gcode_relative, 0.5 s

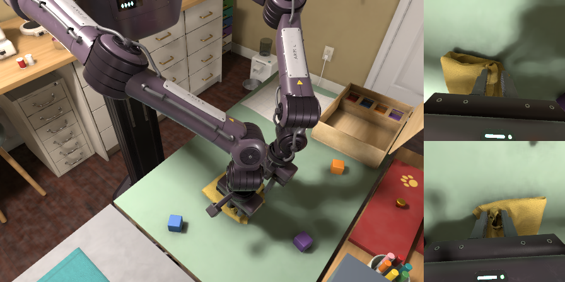R 529 -25 43, -19 11 -98, -98 -13 17, 26. L 524 85 45, -15 -15 -98, 98 13 -17, 26. Base. Camera 832 -352 759, -54 44 -72, 64 77 -1

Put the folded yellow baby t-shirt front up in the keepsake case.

T1 G91 G1 X-4.4 Y-1.0 Z30.0
T2 G91 G1 X-4.2 Y-0.3 Z29.9
